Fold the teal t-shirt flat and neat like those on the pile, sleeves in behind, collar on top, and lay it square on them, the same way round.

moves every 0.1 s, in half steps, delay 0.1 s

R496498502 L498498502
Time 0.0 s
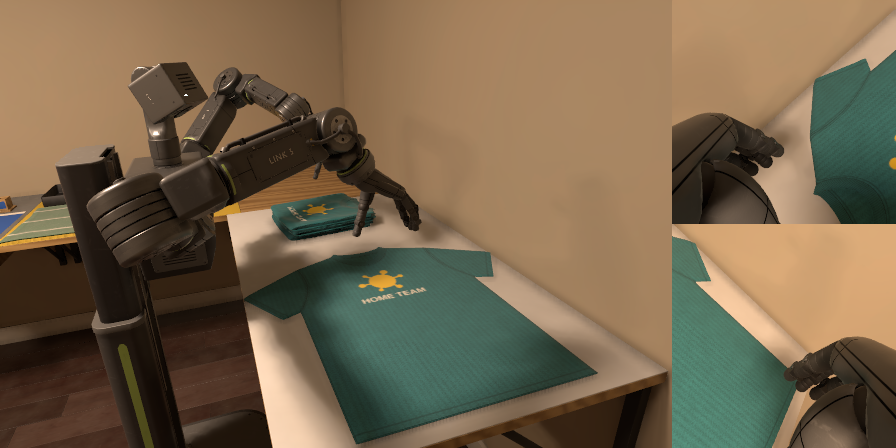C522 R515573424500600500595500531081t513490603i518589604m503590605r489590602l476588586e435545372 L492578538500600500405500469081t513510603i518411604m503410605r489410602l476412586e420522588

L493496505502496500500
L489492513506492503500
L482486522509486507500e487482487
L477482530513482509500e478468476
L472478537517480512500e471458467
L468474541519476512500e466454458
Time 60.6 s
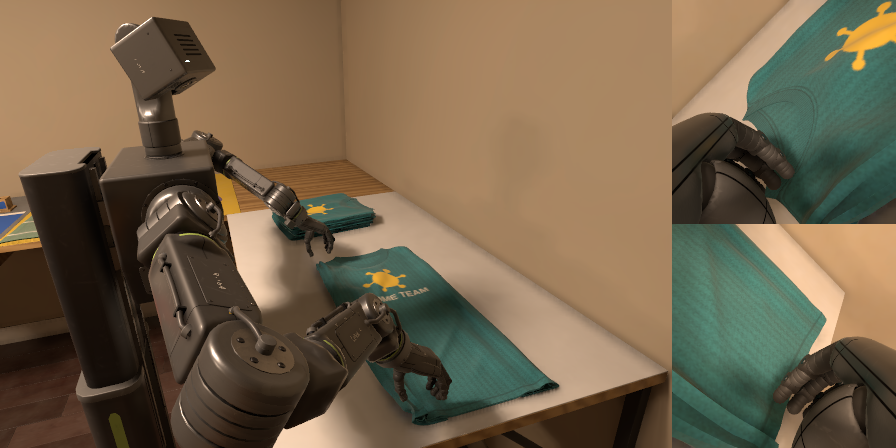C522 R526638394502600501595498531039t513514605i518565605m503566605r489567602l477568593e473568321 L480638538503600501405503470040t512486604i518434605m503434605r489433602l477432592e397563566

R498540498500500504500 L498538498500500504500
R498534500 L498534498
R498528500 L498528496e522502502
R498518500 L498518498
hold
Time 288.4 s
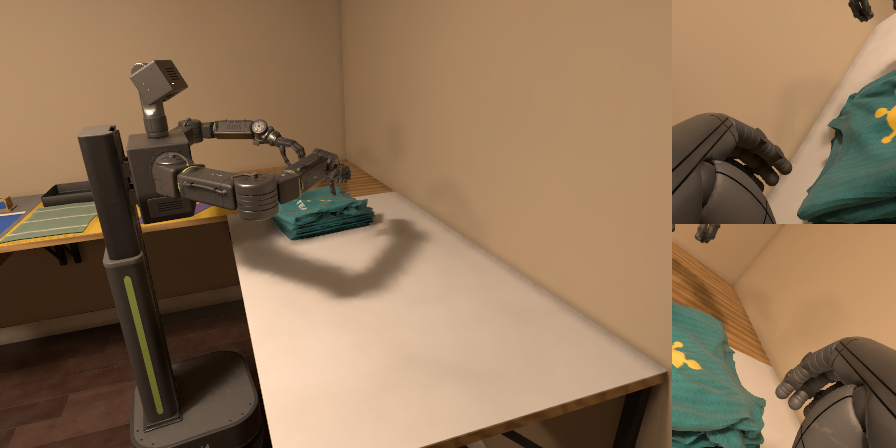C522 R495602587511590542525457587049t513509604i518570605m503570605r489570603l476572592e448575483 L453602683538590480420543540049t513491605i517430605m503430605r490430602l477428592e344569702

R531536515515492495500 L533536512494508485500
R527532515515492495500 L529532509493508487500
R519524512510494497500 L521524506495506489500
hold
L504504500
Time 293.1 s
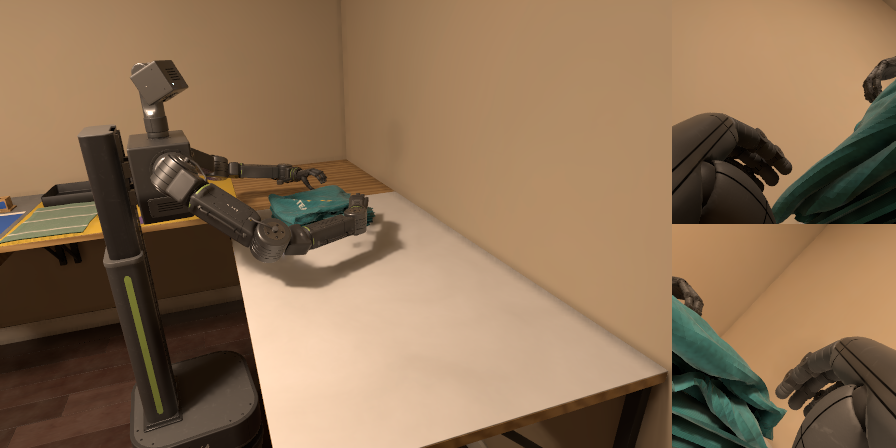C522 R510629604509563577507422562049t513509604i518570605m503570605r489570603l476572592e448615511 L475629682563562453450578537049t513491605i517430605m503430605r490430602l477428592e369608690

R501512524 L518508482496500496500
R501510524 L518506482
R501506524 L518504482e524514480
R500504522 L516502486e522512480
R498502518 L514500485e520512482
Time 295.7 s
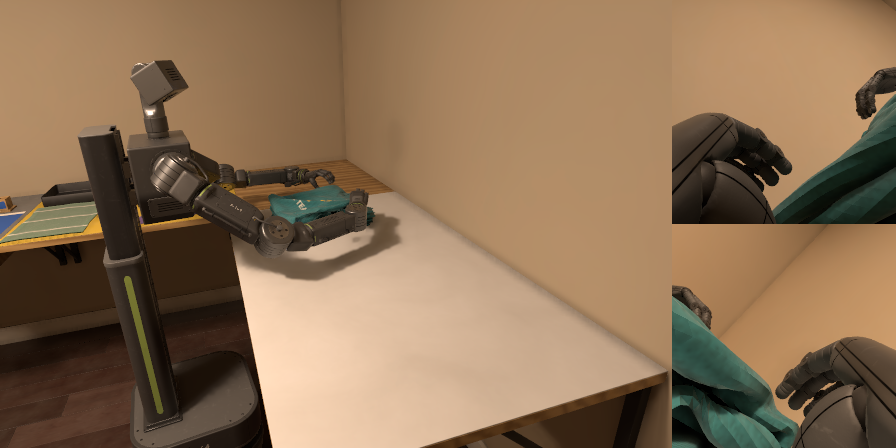C522 R511628615509559580507419559049t513509604i518570605m503570605r489570603l476572592e449616521 L484628675565559451453581535049t513491605i517430605m503430605r490430602l477428592e377615682

R497494508 L505494492
R497494508 L505496492
R497496510 L505496492
R497496510 L507498493
R499498510 L507498493
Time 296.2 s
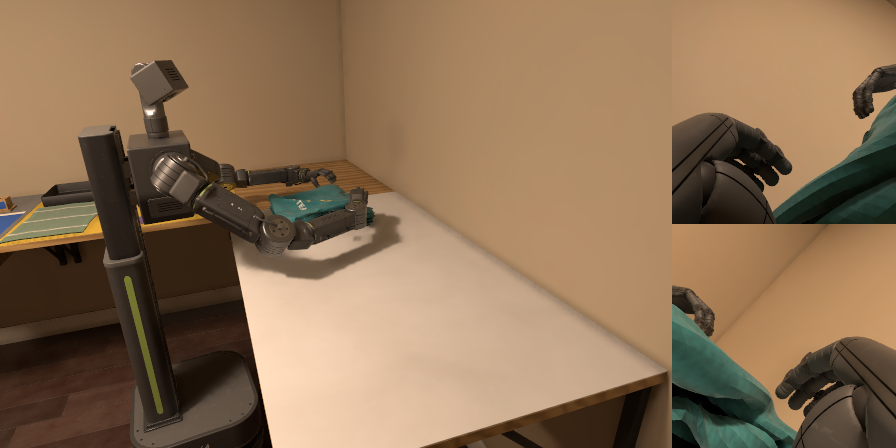C522 R511627617509559580506419559049t513508604i518570605m503570605r489570603l476572592e449616522 L485627674565559452452581535049t513491605i517430605m503430605r490430602l477428592e377615682

R499498508 L505498492
R499498508 L505498492
R497498508 L505498494
hold
L500498496
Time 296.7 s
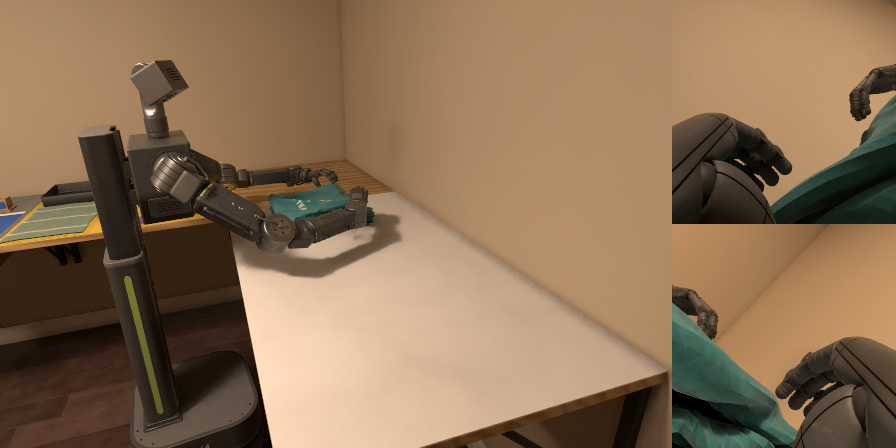C522 R511627619509559580506419559049t513508604i518570605m503570605r489570603l476572592e450616524 L487627673565559452452581535049t513491605i517430605m503430605r490430602l477428592e379615681

R498498500
hold
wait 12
Rt500506500i500495500m500495500r500495500l500494500 Lt500495500i500505500m500505500r500505500l500506500
hold
Rt500506500i500495500m500495500r500495500l500494500 Lt500495500i500505500r500505500l500505500
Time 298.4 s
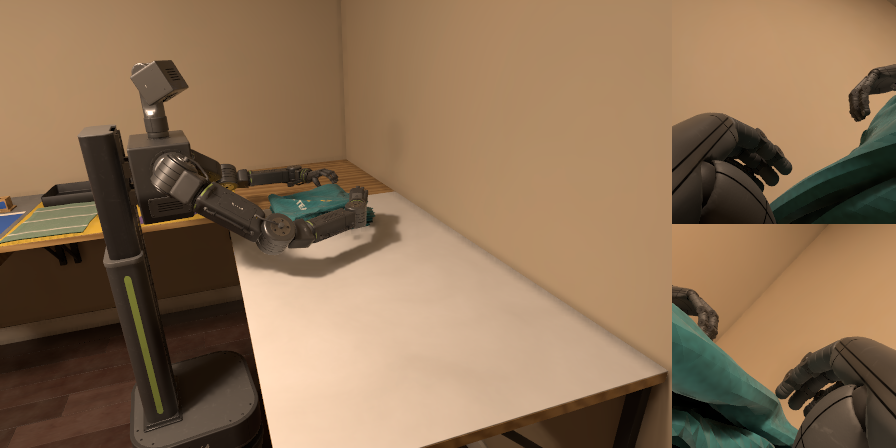C522 R511627619509559580506419559047t513509604i518569605m503569605r489569603l476570592e450616524 L487627672565559452452581535047t513491605i517431605m503431605r490430602l477429592e379615681

Rt500504500i500495500m500495500r500495500l500494500 Lt500496500i500505500m500505500r500505500l500505500
Rt500504500i500496500m500495500r500494500l500494500 Lt500496500i500505500m500505500r500505500l500506500
Rt500504500i500496500m500495500r500494500l500494500 Lt500496500i500504500r500505500
Rt500504500i500496500m500495500r500494500l500495500 Lt500496500i500504500m500504500r500505500l500505500
Rt500504500i500496500m500495500r500494500l501495500 Lt500495500i500504500m500504500r500504500l500505500
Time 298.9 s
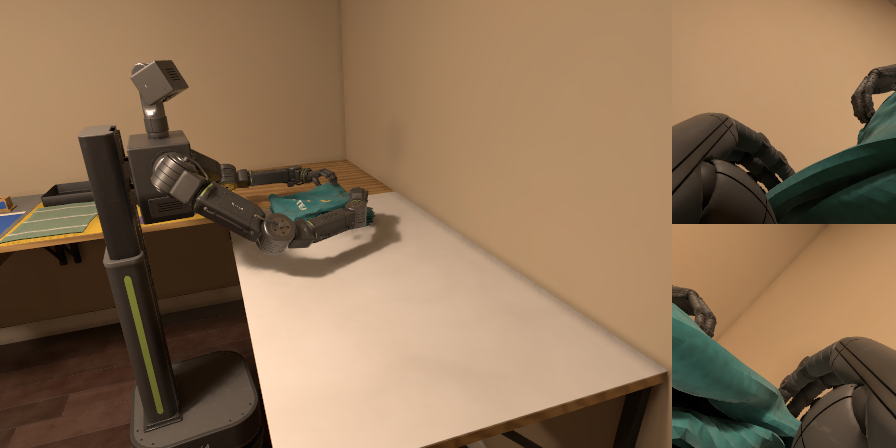C522 R511627619509559580507419559032t513516604i517561605m503561605r489560603l476560592e450616524 L487627672565559452452581535033t513484605i517439605m503439605r490439602l477439592e379615681

Rt500504500i500496500m500495500r500494500l501495500 Lt500495500i500504500m500504500r500504500l500505500
Rt500504500i500496500m500495500r500494499l500495500 Lt500495500i500504500m500504500r500504500l500505500
Rt500504500i500496500m500495500r500494499l500495500 Lt500495500i500504500m500504500r500504500l500505500
Rt500504500i500496500m500495500r500494500l500495500 Lt500495500i500504500m500504500r500504500l500505500
Rt500505500i500496500m500494500l500495500 Lt500495500i500504500m500505500r500504500l500505500
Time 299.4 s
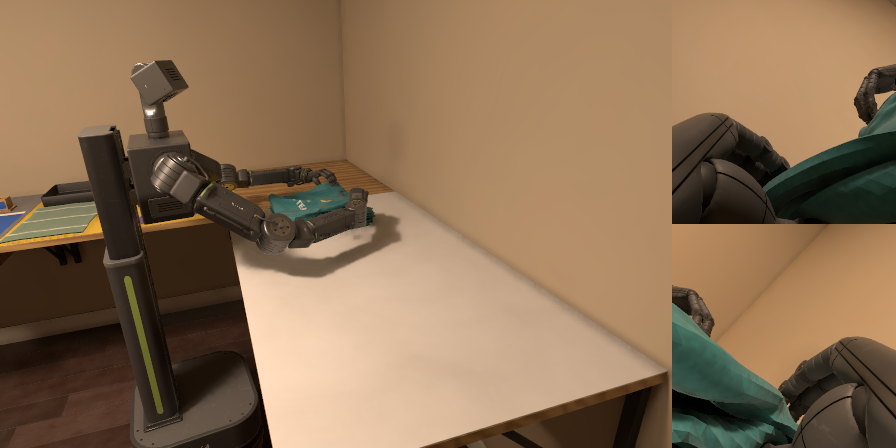C522 R511627619509559580507419559021t513521604i517556605m504554606r489552602l477553592e450616524 L487627672565559452452581535022t513479605i517444605m503444605r490445602l477445592e379615681

Rt500505500i500496500m500494500r500495500l500495500 Lt499494500i500504500m500505500r500504500l500505500
Rt500505500i500495500m500494500r500494500l500495500 Lt499494499i500505500m500505500r500504500l500505500
Rt500505500i500495500m500494499r500494500l500495500 Lt500494499i500505500m500505500r500504500l500505500
Rt500506500i500495500m500494499r500494500l500495500 Lt500494500i500505500m500505500r500505500l500505500
Rt500507500i500494500m500493499r500495500l500495500 Li500506500m500506500r500505500l501505500
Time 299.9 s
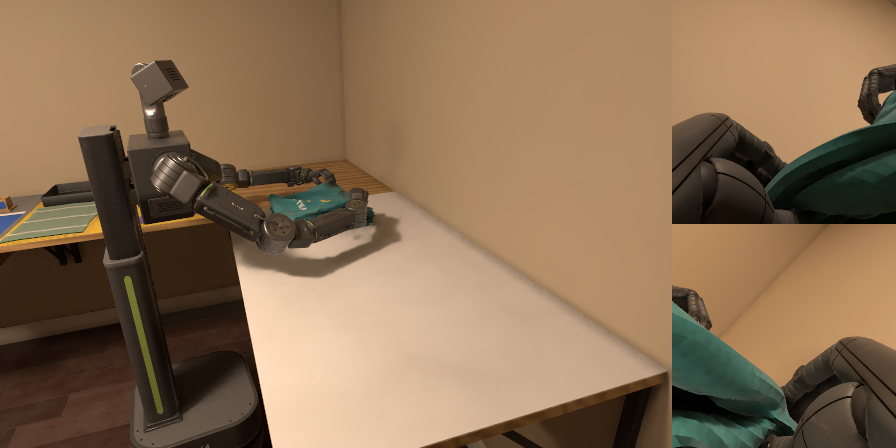C522 R511627619509559580506419559008t513526605i517549605m503546606r489543603l477545592e450616524 L487627672565559452452581535009t513472605i517450606m503451606r490451602l476454592e379615681

Rt500508499i500494499 Lt500493499i500507499m500506499r500505500l501505500
Rt500504499i500493499m500493499 Lt500497499i500508499m500507499r500505500
Ri500492498 Li500509498m500508499r500505500
Rm500496498 Lt500494499i500504499m501506499r500505500
Rt501514497i499495498m501495497 Lt501481495i499509497m501504497
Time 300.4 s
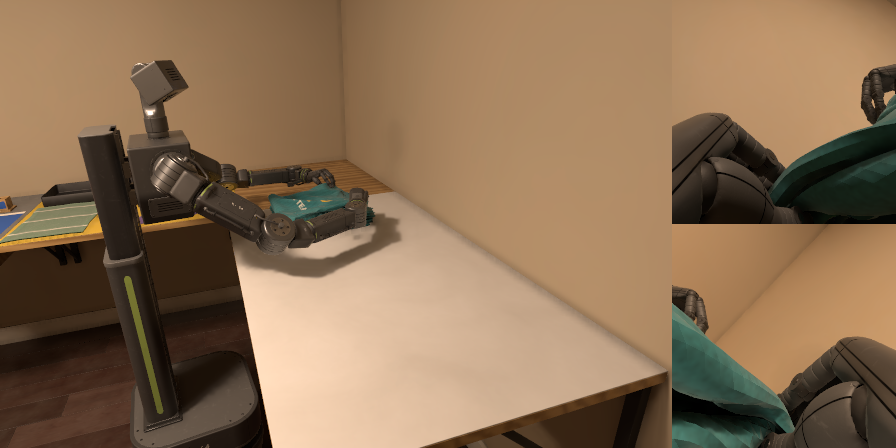C522 R511627619509559580506419559006t512525606i518544606m503542608r489539603l476540592e450616524 L487627672565559452452581535006t513474606i518455606m503457607r489458603l477460592e379615681

Rt503527491i499491496m501492495 Lt502468488i499514494m501507495
Rt504537484i498485493m502489494 Lt504460481i498520491m501510494
Rt505539481i498483492m502487493
Rt505539481
Lt504462481
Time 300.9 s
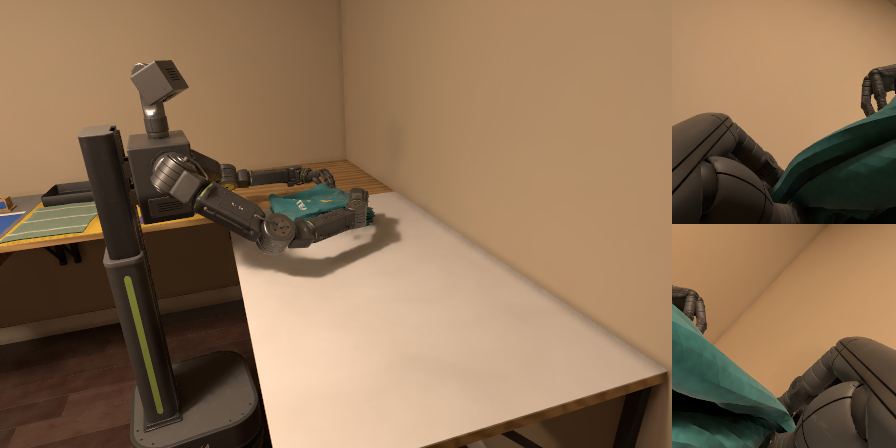C522 R511627619509559580506419559003t511527606i518542606m501542607r489539603l476540592e450616524 L487627672565559452452581535002t513471606i517455606m502457606r489460603l477460592e379615681

Li498521490
R498500498 L498500500m502511494
hold
R498502498 L498502498
R498502500 L498502498
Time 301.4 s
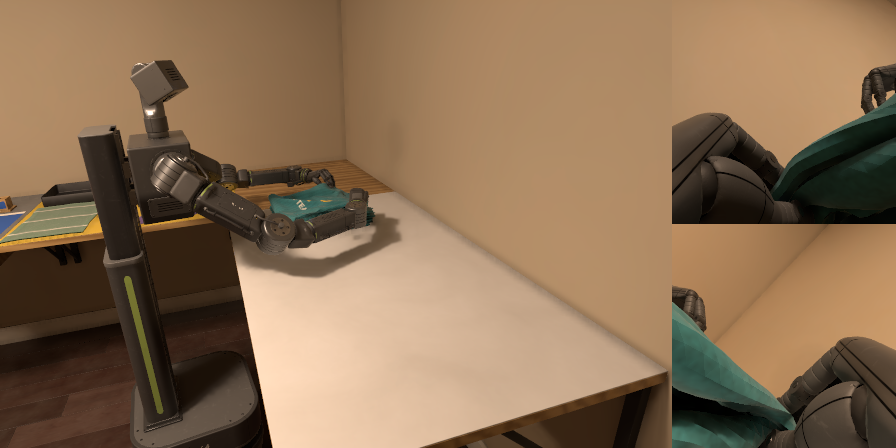C522 R511627619509559580506419559003t512527606i518542606m503543608r489540603l476540592e450616524 L487627673565559452452581535003t515471606i518455606m508457607r489459603l477460592e379615681

R498502500
R498502500 L498502498
R498502498 L498502498
R496502498 L498502498
R496502498 L498502498
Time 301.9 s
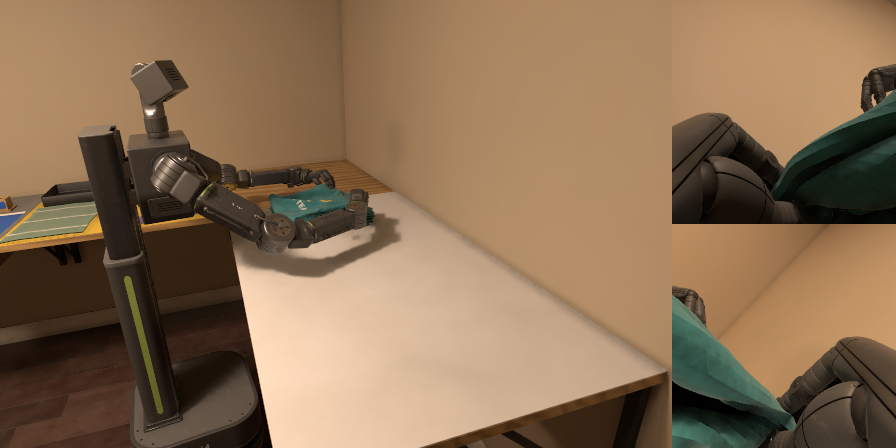C522 R511628619509559580506419559003t512527606i518542606m503543608r489540603l476540592e450616525 L487628673565559452452581535003t515471606i518455606m507457607r489459603l477460592e379615680

R498502498 L498502498
R498502498 L498502498
R498502498 L498502500
R498502500 L498502500
R498502500 L496502500
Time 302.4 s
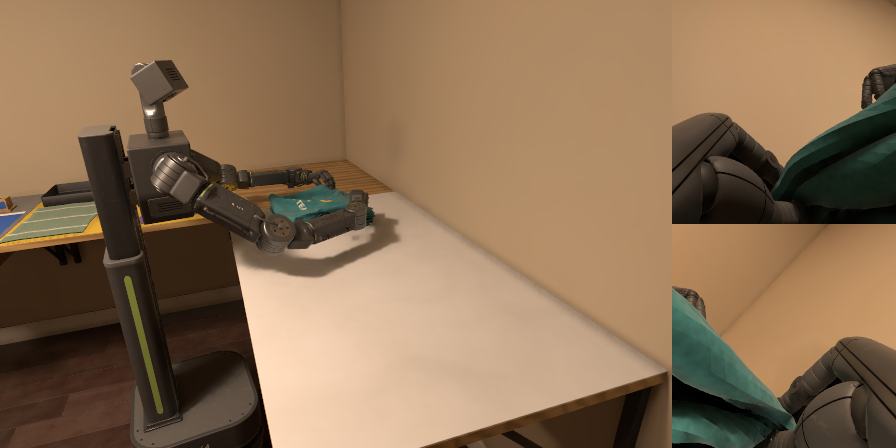C522 R511629619509559580507419559003t512527606i518542606m503543608r489540603l476540592e449616525 L487629673565559452452581535003t515471606i518455606m507457607r489459603l477460592e379615680

hold
R498500498 L498500498
Ri498482491
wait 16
R496492498502500500500 L496492500498500498500
R496484496 L494484499498502498500
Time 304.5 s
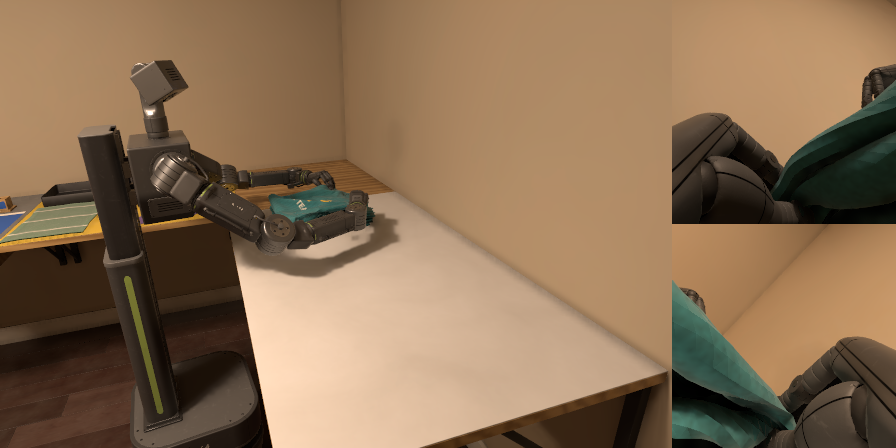C522 R511629619509559580506419559003t512527606i518543606m503543608r489540603l476540592e449617525 L487629673565559452452581535003t515471606i518455606m507457607r489459603l477460592e380616680

R495476493504498498500 L492476499498502496500
R493470491504498498500 L490470499498502496500
R491466491506496499500 L488466499496502496500
R489464491506498501500 L484464498496504496500
R487462491506496501500 L482462496496504496500
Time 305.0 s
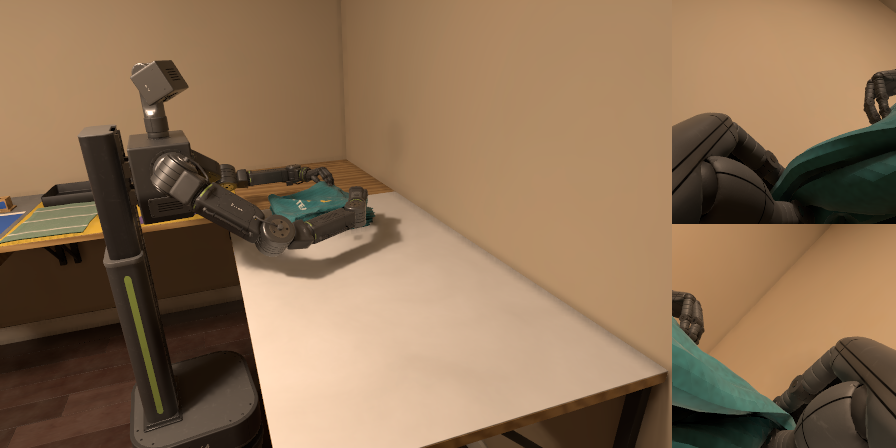C522 R510624618508557582505418557003t512527606i518543606m503543608r489540603l476540592e449616523 L486624673566557451455582534003t515471606i518455606m507457607r489459603l477460592e378615681

R485462488506496501500e504490482 L480460496496504496500
R483460488506496499500 L481460494496504496500
R481460488506496499500 L479460494496504496500
R479462486506496499500 L477462492496506496500
R479464488506496499500 L477464492496506496500
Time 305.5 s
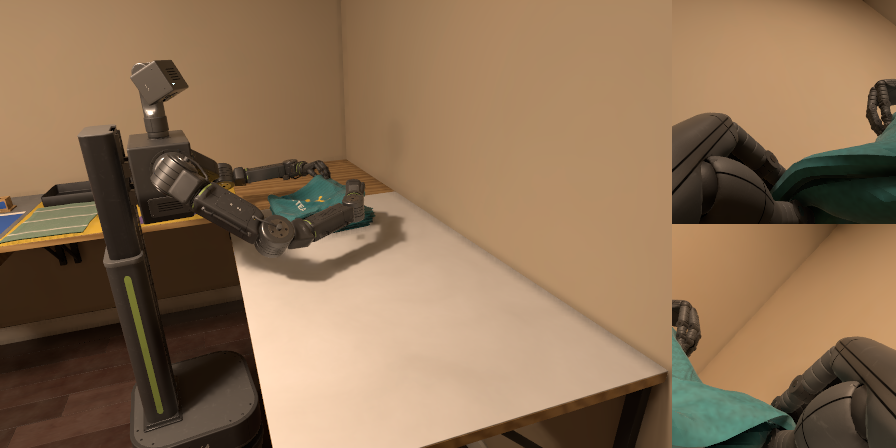C522 R507617616507554584504416554003t512527606i518543606m503543608r489540603l476540592e449615519 L483617672566554448458584534003t515471606i518455606m507457607r489459603l477460592e375615683

R477468488506496501500 L475468491496504496500
R479472488506496501500 L477472494496504496500
R479476490504496500500 L479476494496504496500
R483480490504496500500 L481478494
R487486493 L486486495498502498500
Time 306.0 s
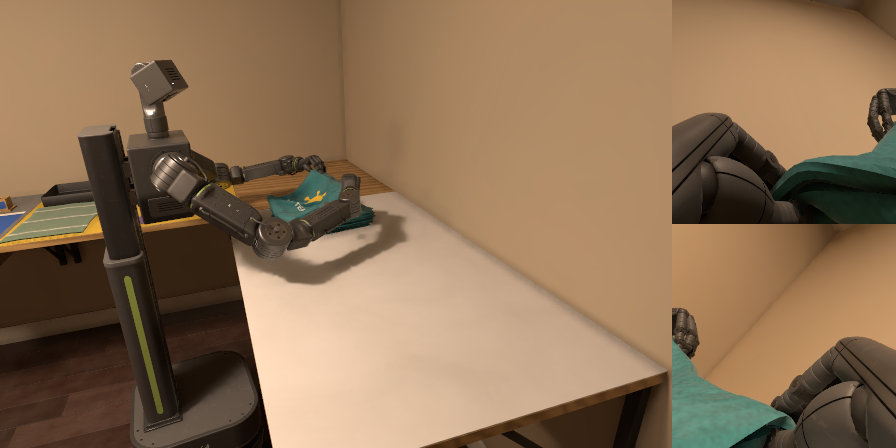C522 R503611614504551586503414551003t512528606i518543606m503543608r489540603l476540592e449615515 L478611670566550444462586533003t515471606i518455606m507457607r489459603l477460592e371614685

R492492495
hold
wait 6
R492490497 L492490497
R486482495498502500500 L486482495
R479472492 L479472492502498502500
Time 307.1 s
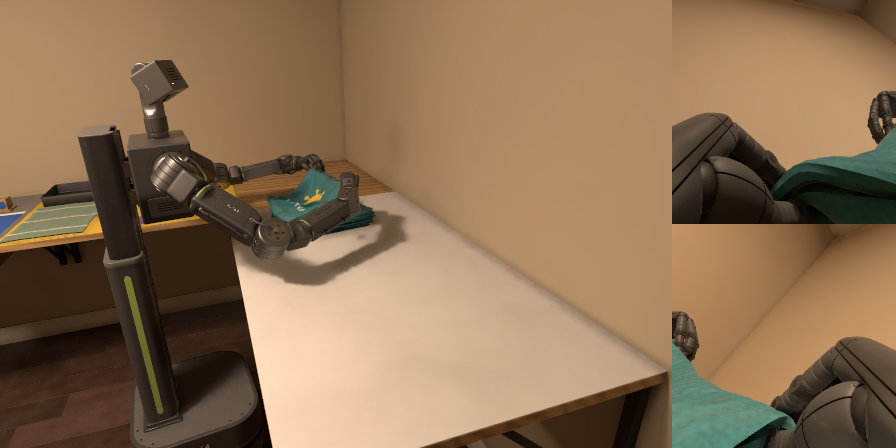C522 R502609613503550587502413550003t512528606i518543606m503543608r489540603l476540592e448615514 L477609670566550444462587532003t515471606i518455606m507457607r489459603l477460592e370615685

R477468488496502500500 L475468489
R473464487496502500500 L473464487504498504500
R471462487496502500500e504474462 L471462487
R467460486496502500500 L469460487504498504500
R465456484496502500500 L465458486
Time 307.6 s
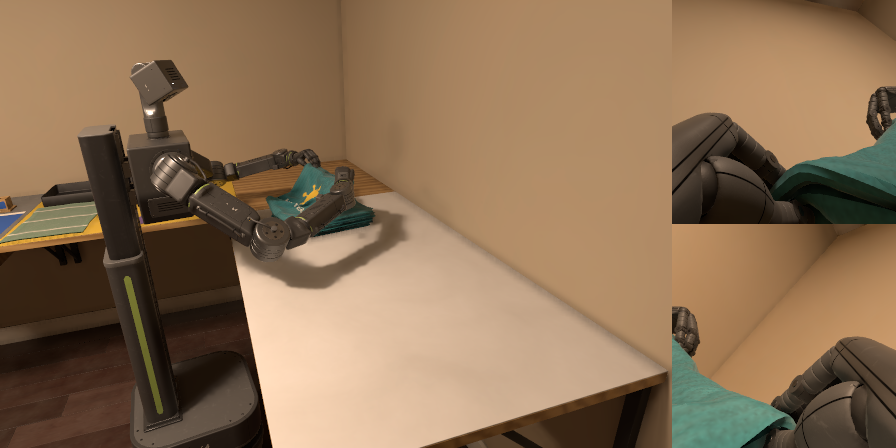C522 R498604612505552585503415552003t512528606i518543606m503543608r489540603l476540592e449612507 L472604668566552445460585533003t515471606i518455606m507457607r489459603l477460592e364612689

R463454484496502500500 L463454484504498504500
R462452482494502499500 L462452482
R460452482494502501500 L460450482504498504500
R458450481494502501500 L458450481504496504500
R456448481494502501500 L456448481506496505500
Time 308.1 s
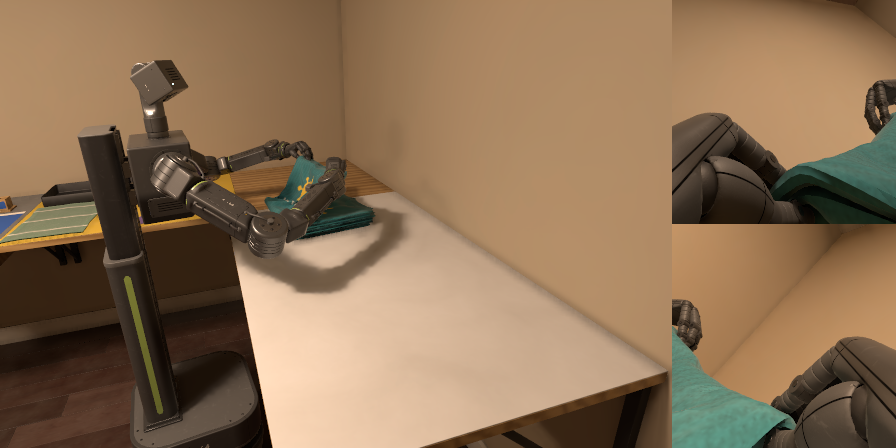C522 R491595608507555583504417555003t512528606i518543606m503543608r489540603l476540592e449605498 L466595665565555447457584535003t515471606i518455606m507457607r489459603l477460592e357607693

R454448481492502499500 L454448479505498507500
R452448479492502501500 L452448479505498507500
R450448479492502501500e499416454 L452448479505498507500
R450448479492502501500e496414457 L450448479503498506500
R450448479492502501500e494414463 L450448477503498506500
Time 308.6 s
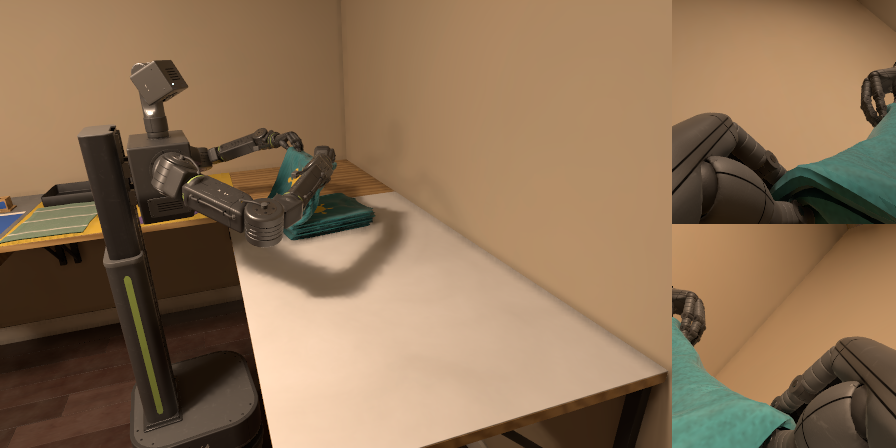C522 R482585605508559580505420559003t512527606i518543606m503543608r489540603l476540592e449592489 L457585662564560451453580536003t515471606i518455606m507457607r489459603l477460592e348598698

R450448479490502501500e490416465 L450450477505498507500
R450448479490504501500e485422466 L452450477505498507500
R452450479492504501500e483422470 L452450479505498507500e475466505
R452452479492504501500e479428474 L452450479505498507500e463446506
R452452479492502501500e478432478 L452454479505496509500
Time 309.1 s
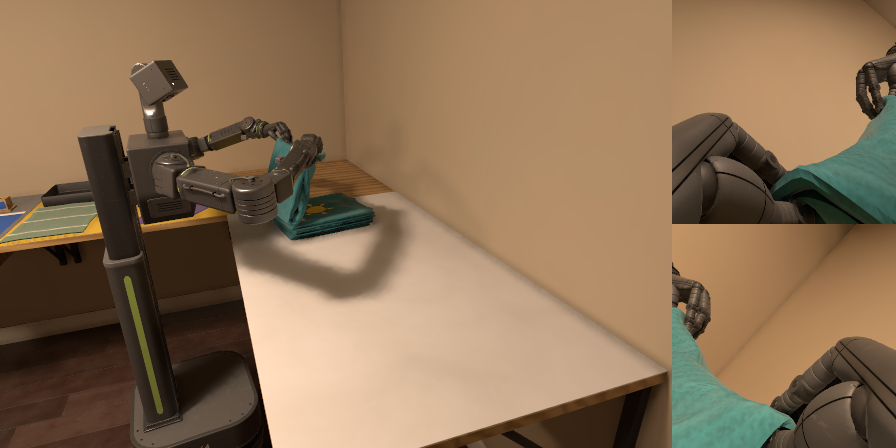C522 R472575600509564576507424564003t512527606i518543606m503543608r489540603l476540592e447574482 L447575657562564455448577538003t515471606i518455606m507457607r489459603l477460592e340587701

R454454481492502501500e478442480 L454454481
R456456481492502501500e480452484 L456456481503496506500
R457458483492504501500e481464486 L460458482503498506500
R461458486492502501500e485472488 L463460484505498507500
R465462486492502503500 L467462485505498507500
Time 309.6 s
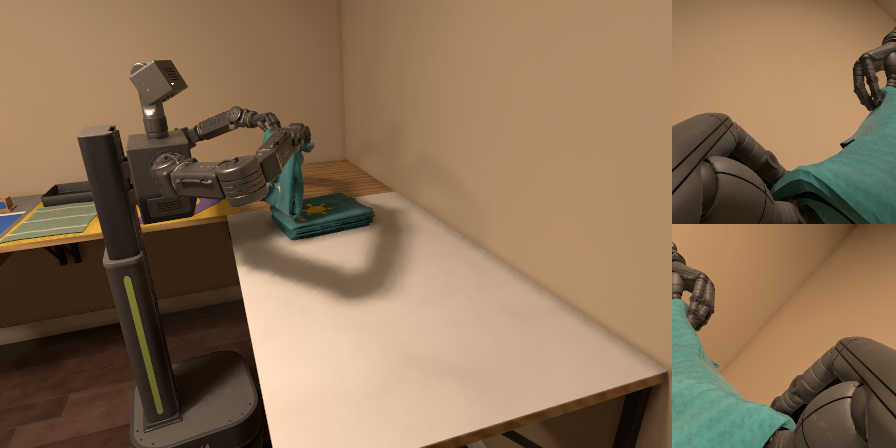C522 R464567597510568572509427568003t512527606i518542606m503543608r489540603l476540592e443563477 L439567654560568458444573539003t515471606i518455606m507457607r489459603l477460592e333577701

R469462489492500503500 L471464487505500507500
R471464489492500501500 L473466487505500507500
R475466491492500501500 L477466490503500506500
R477470492494500501500 L479470490503500506500
L485478492
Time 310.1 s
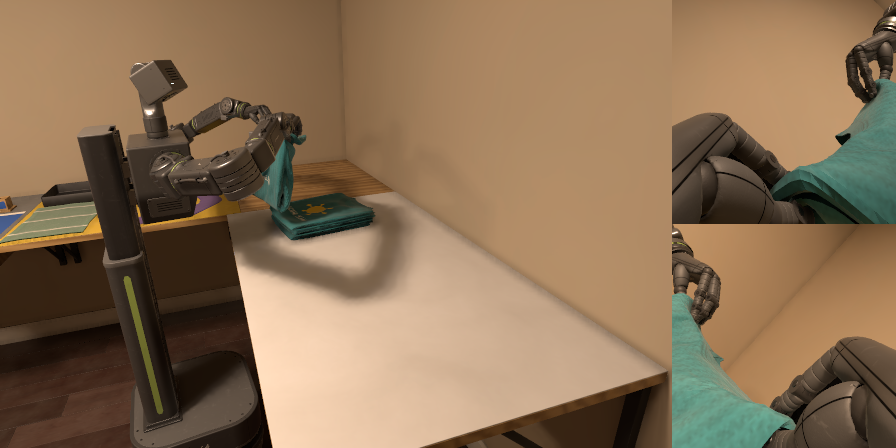C522 R458559594510573568510431572003t512527606i518542606m503543608r489540603l476540592e440559476 L433559651557573461440569541003t515471606i518455606m507457607r489459603l477460592e331574701

R490490495
hold
hold
hold
hold
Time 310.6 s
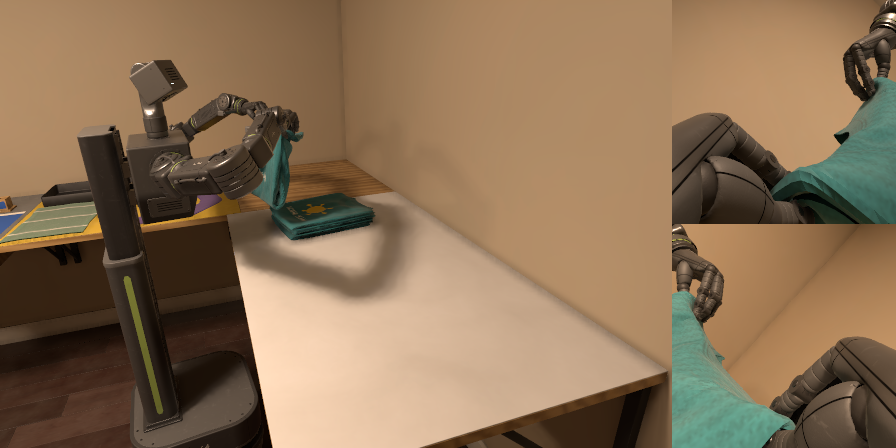C522 R456557593510574567511433573003t512527606i518542606m503543608r489540603l476540592e440558475 L431557650555574462439567542003t515471606i518455606m507457607r489459603l477460592e332573701

hold
hold
hold
hold
hold
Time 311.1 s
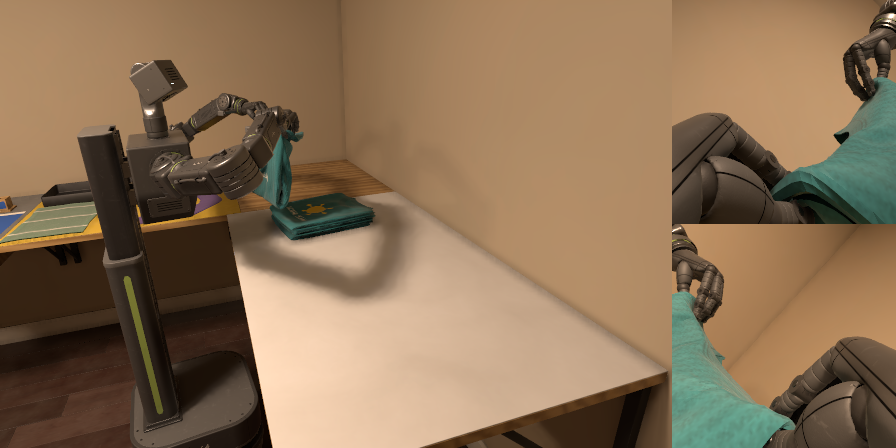C522 R456557593510574567511433573003t512527606i518542606m503543608r489540603l476540592e440558475 L431557650555574462439567542003t515471606i518455606m507457607r489459603l477460592e332573701

hold
hold
hold
R496500498496502500500 L496500498504500502500
R496500498492502501500 L494502497505498507500
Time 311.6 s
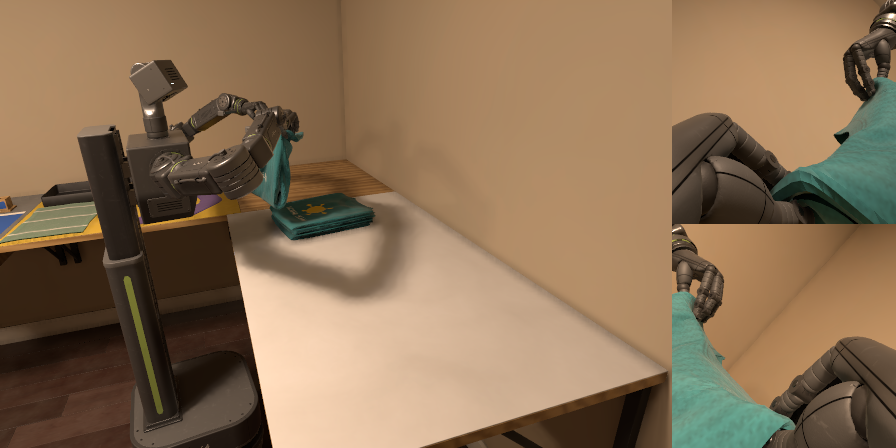C522 R456557593510574567511433573003t512527606i518542606m503543608r489540603l476540592e440558475 L431557650555574462439567542003t515471606i518455606m507457607r489459603l477460592e332573701

R494502497488502501500 L494502497507498509500
R492502497486502503500 L492504495507498513500
R492504495484502502500 L492504495509498513500
R492504495481502504500 L490506495510498515500
R490504495481502504500 L490506497512498515500
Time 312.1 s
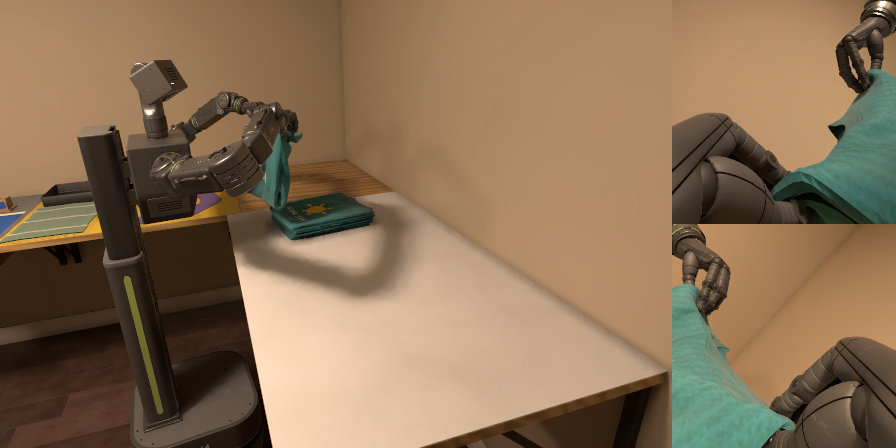C522 R455558593510579561512439578003t512527606i518542606m503543608r489540603l476540592e440556476 L430558650551579465435562544003t515472606i518455606m507457607r489459603l477460592e334573702

R490506495479502504500 L490506497512498517500
R490506495479502504500 L490506495512498517500
R490506495480502502500 L490506495512498517500
R490506495482502502500 L490506495510498515500
R492506495484502502500 L490504497511498513500
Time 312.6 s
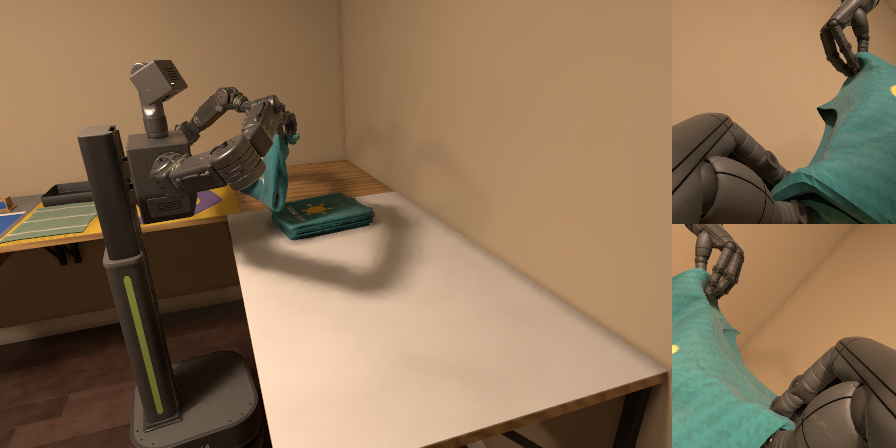C522 R454560592509587549515450585003t512527606i518542605m503543608r489540603l476540592e442553479 L428560650542587473428550548003t515472606i518456606m507457607r489459603l477460592e338573702

R492504495486502503500 L492502497509498511500
R494502495488502503500 L492502497507498511500
hold
hold
R498500498498500500500
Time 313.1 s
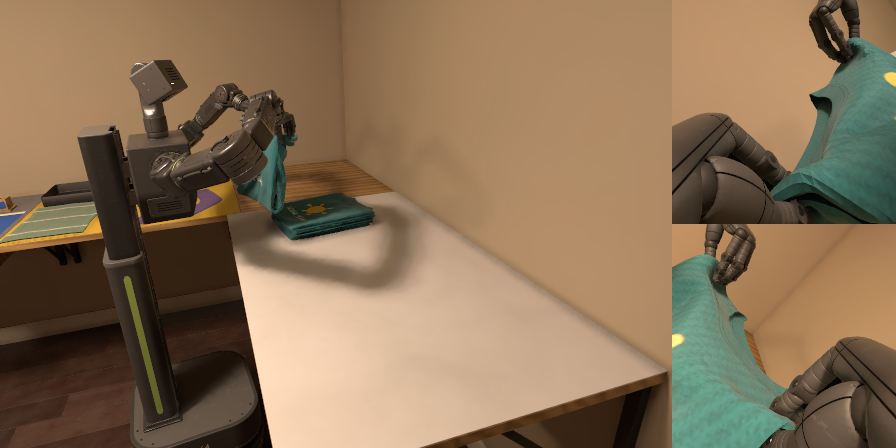C522 R453561591508591541517459589003t512527606i518542605m503543608r489540603l476540592e442551480 L427561649535591478423541549003t515472606i518456606m507457607r489459603l477460592e342573702

hold
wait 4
L498500500
R500506500500498500500 L500506500500502500500
R502512502 L502514502
R504520502502496500500 L504522502500504498500
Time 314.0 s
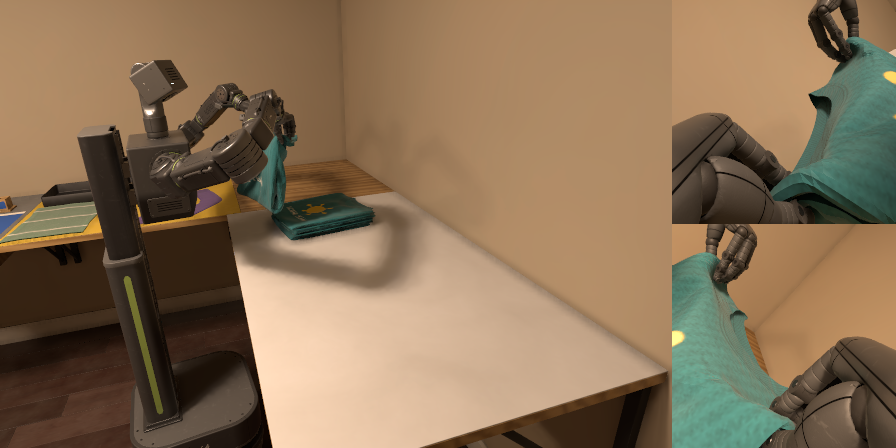C522 R453561591508591540517459590003t512527606i518542605m503543608r489540603l476540592e442551481 L427561649534591478423541549003t515472606i518456606m507457607r489459603l477460592e342573702

R506524503502496500500 L506526505500504498500
R508528503502494500500 L508528505498506498500
R508530505502494500500 L510528505498506498500
R511530507502494500500e506510503 L511530507498506498500
R513532507504494498500e504508502 L513530507498506498500
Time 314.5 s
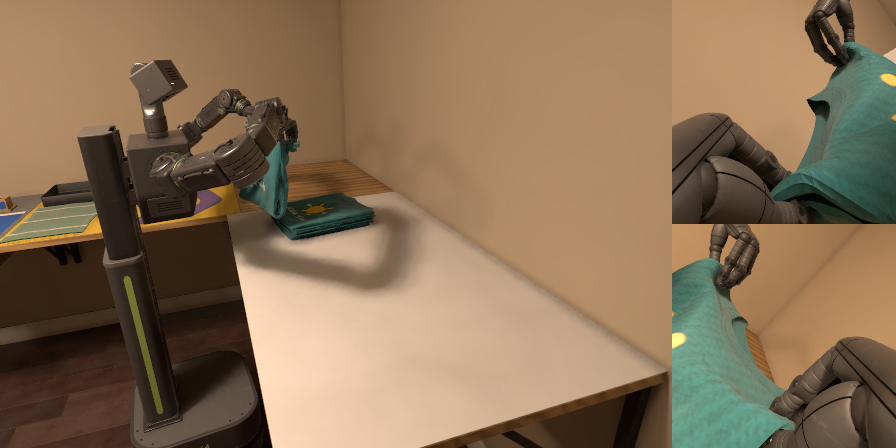C522 R454566592506591541514458590003t512527606i518542605m503543608r489540603l476540592e443554481 L429566650535591476425542551003t515472606i518456606m507457607r489459603l477460592e340574702

R515532508504494498500e506512503 L515532508498506498500
R515532506504496498500 L517532508498504496500
R519532506506496501500 L519532510496504496500
R521532508506498499500 L521532510497502494500
R525532509508498499500 L525532513497502494500
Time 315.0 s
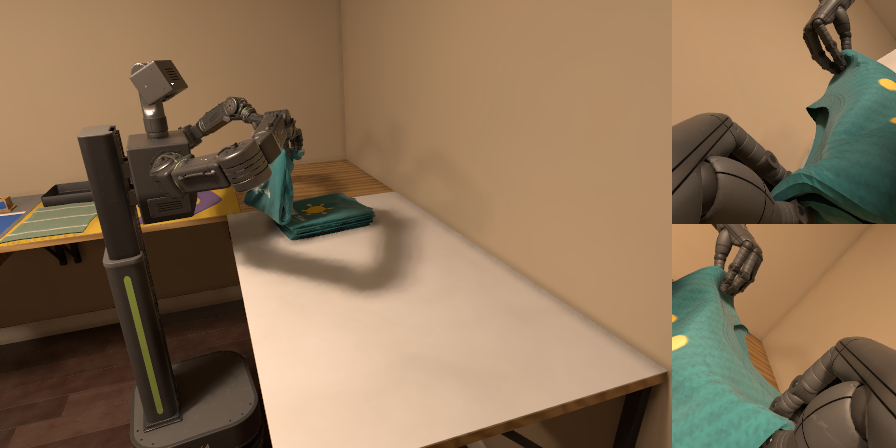C522 R458573594505590544510456589003t512527606i518542605m503543608r489540603l476540592e445556481 L432573652536590473428545553003t515472606i518456606m507457607r489460603l477460592e339577702

R529532511508500499500 L527532513497500494500
R533532512508500499500 L531532513495500493500
R535534512508500499500 L535532516495500493500
R537534512508500499500 L537534516495500493500
R537534512508500499500 L537534516495500491500
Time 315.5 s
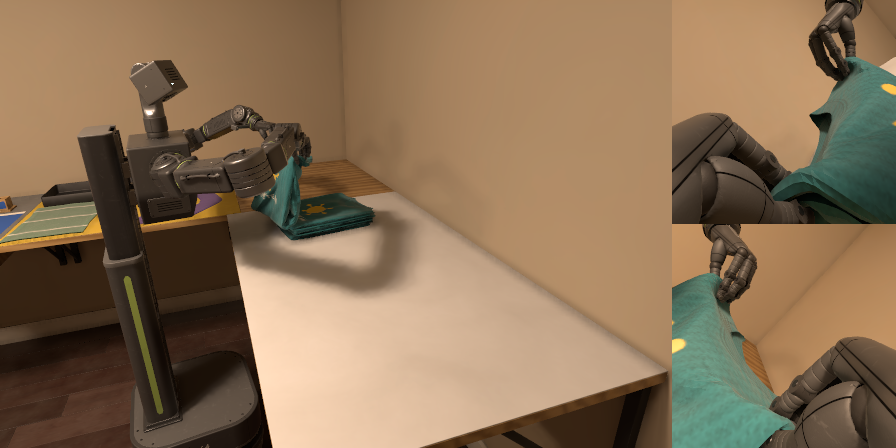C522 R464580597505587549509450586003t512527606i518542605m503543608r489540603l476540592e447561482 L438580655539587470431549552003t515472606i518456606m507457607r489460603l477460592e340580702

R539534512508498499500 L537534516495502491500
R539534514510498499500 L537534516495502491500
R539536514510498499500 L537534516495502493500
R539536514510500497500 L537536516495500493500e523522496
R537538512510500497500 L537536516495500493500
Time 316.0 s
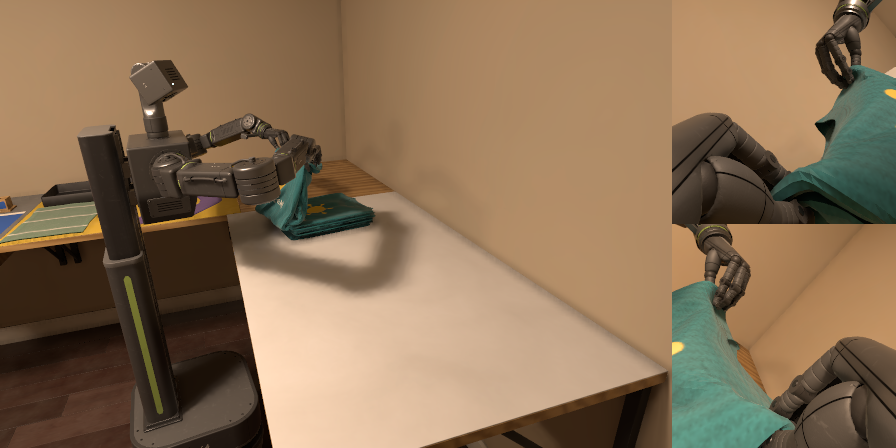C522 R472587600504584555508445583003t512527606i518542606m503543608r489540603l476540592e450567485 L447587658544583466434555551003t515472606i518455606m507457607r489460603l477460592e345586701

R535538514510500499500 L535538516495500491500
R535538514508500499500 L535536516495500491500
R535536514508500499500 L535538514495500491500
R535536514508500499500 L535536514495500493500
R535536514510500499500 L535536514495502493500
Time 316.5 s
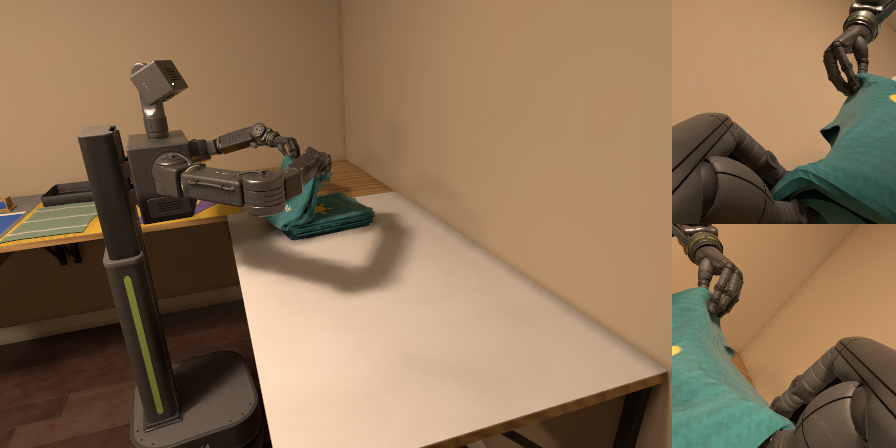C522 R480594604505580560507440580003t512527606i518542606m503543608r489540603l476540592e452575489 L454594661548580463437561549003t515471606i518455606m507457607r489460603l477460592e349591700

R535536514510500499500 L533534515495502493500
R533536514510500499500 L533536514495502491500
R533534514508500499500e505548527 L531534513495500491500
R531534511508500499500e505546529 L531534513495500493500
R531532511508500499500e503542526 L531532513497500494500
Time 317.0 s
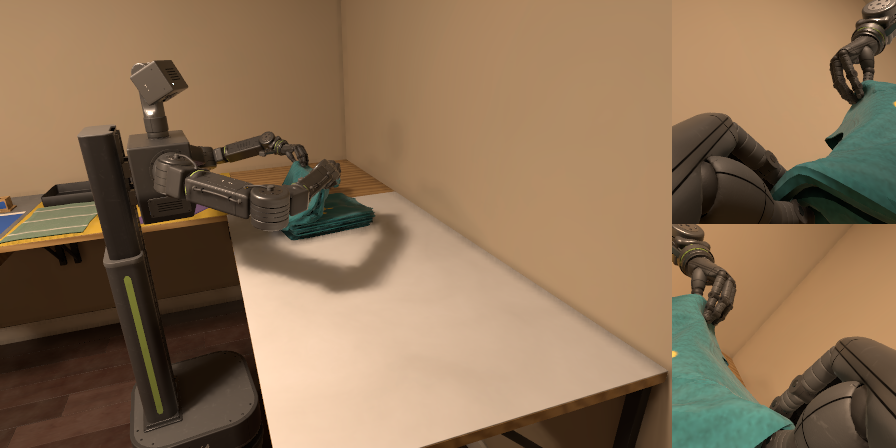C522 R487602607505576565506435575003t512527606i518542606m503543608r489540603l476540592e453586494 L462602665551576459441566547003t515471606i518455606m507457607r489460603l477460592e355599697

R531532511508500499500 L531530513496500496500
R529530511506500499500 L529528511496500496500
R527528511506500499500 L527528513496498496500
R525526511 L525526511496498496500
R525524511506500499500 L525526511496500496500
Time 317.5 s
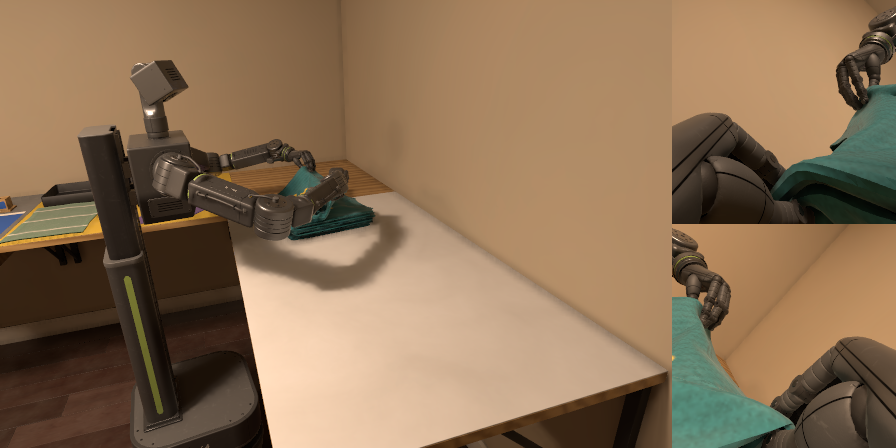C522 R493608609505573568506431573003t512528606i518542606m503543608r489540603l476540592e454594499 L468608667553573457443569546003t515471606i518455606m507457607r489460603l477460592e360605694

R525524509 L523524510498500496500
R521524508504500498500 L521522510498500496500
R519522508504502498500 L519520508498498496500
R517518508 L517518508498498496500
R517518506504502500500 L517518506498500496500
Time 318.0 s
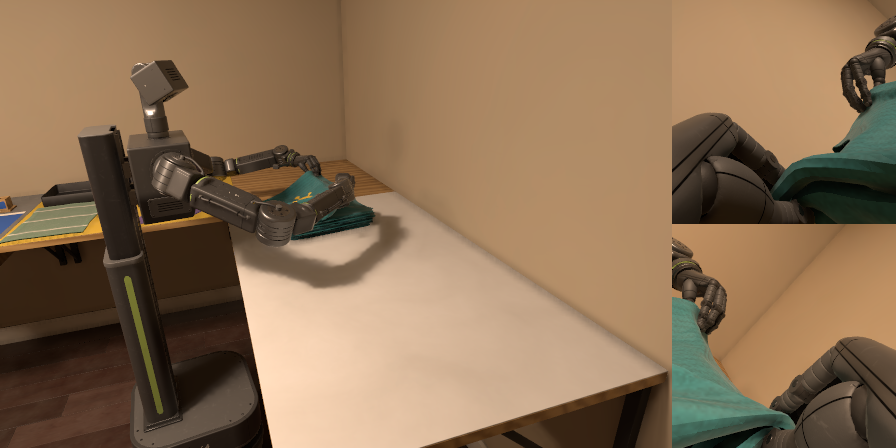C522 R499613612505570571505429570003t512528606i518542606m503543608r489540603l476540592e454600504 L473613670556570455445571544003t515471606i518455606m507457607r489460603l477460592e365609691

R515516506504500500500 L515516506498500496500
R510510503 L510510503498500498500
L504504502
hold
hold
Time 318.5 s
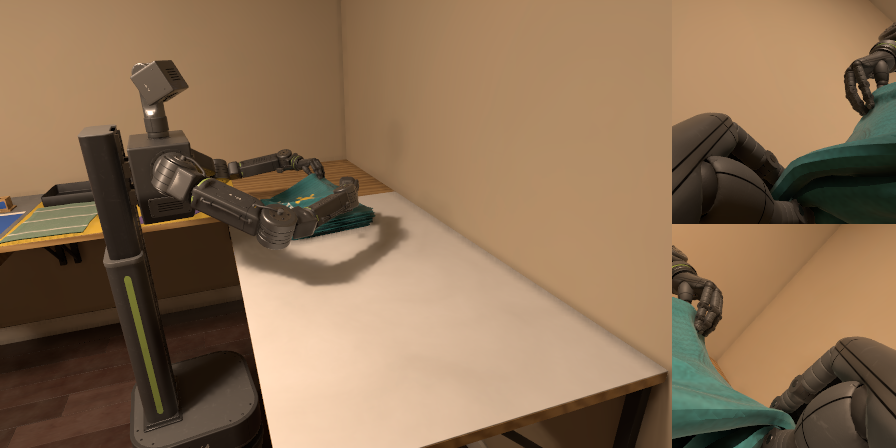C522 R502617613505569573506427568003t512528606i518543606m503543608r489540603l476540592e454603508 L477616671557569455447573543003t515471606i518455606m507457607r489460603l477460592e369611688

hold
hold
hold
L498498498
R500498498
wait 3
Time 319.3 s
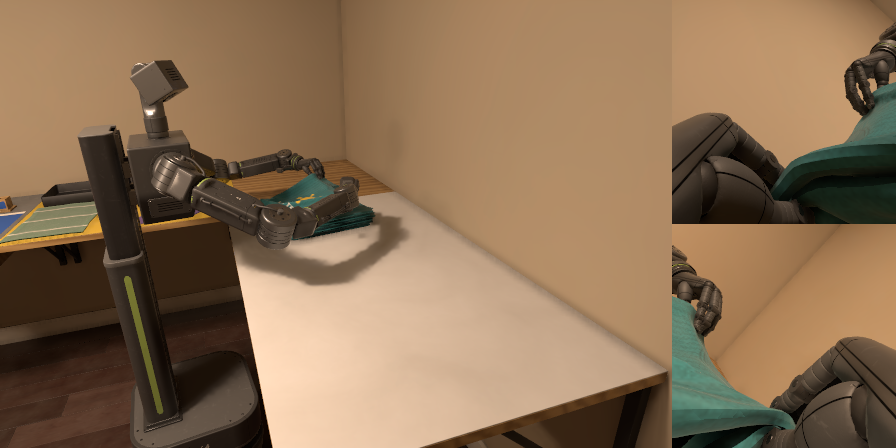C522 R502616613505569573506427568003t512528606i518543606m503543608r489540603l476540592e454604508 L477616671557569455446573543003t515471606i518455606m507457607r489460603l477460592e369611688

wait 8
R502498500 L502500500
R508500503502500500500 L508500503498500498500
R512502505504500498500 L514502505
R515504506 L515502506498498496500
R517504506504502498500 L517504506498498496500
R519506506504502498500 L517506506496498496500
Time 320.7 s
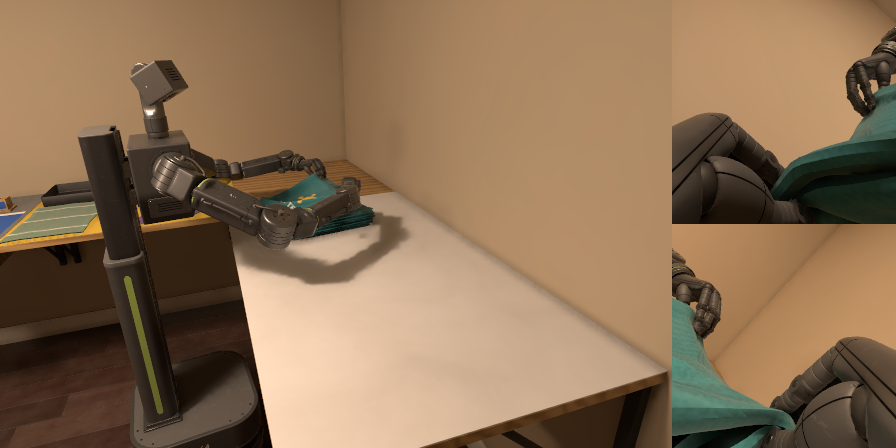C522 R504617614506568574505426567003t512528606i518543606m503543608r489540603l476540592e454605510 L479617672558568454447574542003t515471606i518455606m507457607r489459603l477460592e371611687

R519508508504502498500 L519508508
R521510508506502499500 L519510508496498496500
R521510508 L521510508
R521514506506504501500 L521512508496498496500
R519514506 L521514508496498496500
